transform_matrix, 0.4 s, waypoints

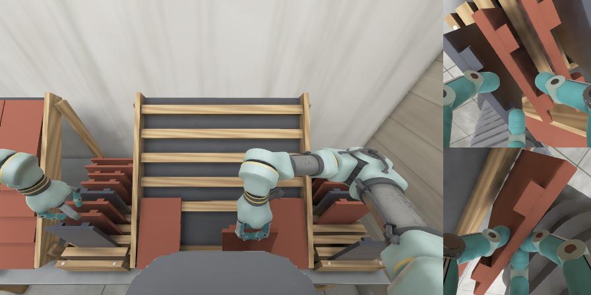R 282 -82 1045, -21 0 -98, -98 0 21, 5, tips 0 -16 146, 5 6 144, -5 6 143. L 362 519 1007, 0 0 -100, 100 0 0, 41, tips 0 29 147, 24 -14 147, -25 -14 146. Base. Head 0 42. Camera 110 2 1541, 74 0 -67, 0 -100 0
right matrix: 0.005 -0.978 -0.209 0.282 -1.000 -0.004 -0.004 -0.082 0.003 0.209 -0.978 1.045; gripper: 0.005; thumb: 0.000 -0.016 0.146; index: 0.005 0.006 0.144; middle: -0.005 0.006 0.143
left matrix: 0.003 1.000 0.003 0.362 1.000 -0.003 -0.001 0.519 -0.001 0.003 -1.000 1.007; gripper: 0.041; thumb: 0.000 0.029 0.147; index: 0.024 -0.014 0.147; middle: -0.025 -0.014 0.146
base: 0.000 0.000 0.000
head: 0.002 0.734

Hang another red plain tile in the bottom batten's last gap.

right matrix: -0.005 -0.978 -0.210 0.286 -1.000 0.002 0.010 -0.082 -0.009 0.210 -0.978 1.035; gripper: 0.023; thumb: 0.000 0.011 0.128; index: -0.022 -0.012 0.118; middle: 0.020 -0.011 0.120
left matrix: 0.003 1.000 0.003 0.362 1.000 -0.003 -0.001 0.521 -0.001 0.003 -1.000 0.998; gripper: 0.032; thumb: 0.000 0.024 0.147; index: 0.020 -0.011 0.147; middle: -0.022 -0.012 0.146
head: 0.003 0.734
